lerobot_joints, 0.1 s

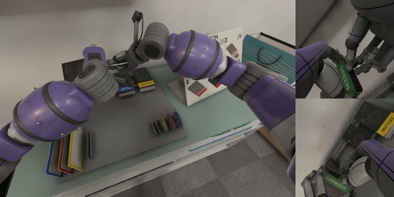R joints 91 40 -60 109 57 -61 147, 587 -10 229, 30 92 -26, 55 -39 -74, 0, tips 15 41 124, 24 55 126, 6 56 125, -10 41 63. L joints 84 21 -66 115 -12 -92 57, 595 25 222, 63 18 -76, -78 9 -62, 81, tips 16 1 124, 23 -95 126, 6 -95 125, -10 -44 56. Torso joints 411. Base. Head -19 49. Camera 167 -25 488, 62 -21 -76, -32 -95 0
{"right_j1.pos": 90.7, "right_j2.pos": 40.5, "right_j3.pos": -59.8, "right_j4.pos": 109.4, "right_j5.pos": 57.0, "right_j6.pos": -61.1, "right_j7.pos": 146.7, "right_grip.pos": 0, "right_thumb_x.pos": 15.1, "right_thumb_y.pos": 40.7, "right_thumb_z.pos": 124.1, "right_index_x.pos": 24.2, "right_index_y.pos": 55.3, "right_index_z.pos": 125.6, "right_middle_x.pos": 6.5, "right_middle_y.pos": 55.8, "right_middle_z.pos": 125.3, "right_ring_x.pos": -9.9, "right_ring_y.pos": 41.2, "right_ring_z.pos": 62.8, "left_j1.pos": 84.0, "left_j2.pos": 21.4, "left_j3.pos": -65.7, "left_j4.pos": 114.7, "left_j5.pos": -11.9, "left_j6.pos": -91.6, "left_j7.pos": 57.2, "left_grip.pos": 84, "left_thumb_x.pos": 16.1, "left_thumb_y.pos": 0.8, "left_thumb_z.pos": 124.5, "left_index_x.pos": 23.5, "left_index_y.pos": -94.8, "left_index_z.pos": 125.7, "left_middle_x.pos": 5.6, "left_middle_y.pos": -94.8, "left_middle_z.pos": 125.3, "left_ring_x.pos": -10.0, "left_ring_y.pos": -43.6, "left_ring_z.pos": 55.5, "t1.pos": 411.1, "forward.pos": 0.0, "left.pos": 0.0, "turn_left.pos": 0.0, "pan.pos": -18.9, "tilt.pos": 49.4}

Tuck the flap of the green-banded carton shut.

{"right_j1.pos": 90.8, "right_j2.pos": 40.4, "right_j3.pos": -59.7, "right_j4.pos": 109.8, "right_j5.pos": 57.0, "right_j6.pos": -61.4, "right_j7.pos": 147.0, "right_grip.pos": 0, "right_thumb_x.pos": 15.2, "right_thumb_y.pos": 41.8, "right_thumb_z.pos": 123.9, "right_index_x.pos": 23.3, "right_index_y.pos": 53.1, "right_index_z.pos": 125.3, "right_middle_x.pos": 6.2, "right_middle_y.pos": 52.9, "right_middle_z.pos": 124.0, "right_ring_x.pos": -9.9, "right_ring_y.pos": 40.6, "right_ring_z.pos": 62.2, "left_j1.pos": 84.0, "left_j2.pos": 21.3, "left_j3.pos": -65.8, "left_j4.pos": 114.5, "left_j5.pos": -12.0, "left_j6.pos": -91.7, "left_j7.pos": 57.1, "left_grip.pos": 68, "left_thumb_x.pos": 19.2, "left_thumb_y.pos": -30.4, "left_thumb_z.pos": 123.4, "left_index_x.pos": 22.8, "left_index_y.pos": -77.4, "left_index_z.pos": 126.6, "left_middle_x.pos": 5.7, "left_middle_y.pos": -81.6, "left_middle_z.pos": 124.4, "left_ring_x.pos": -10.0, "left_ring_y.pos": -43.7, "left_ring_z.pos": 55.4, "t1.pos": 411.1, "forward.pos": -0.1, "left.pos": -0.1, "turn_left.pos": 0.0, "pan.pos": -18.9, "tilt.pos": 49.3}
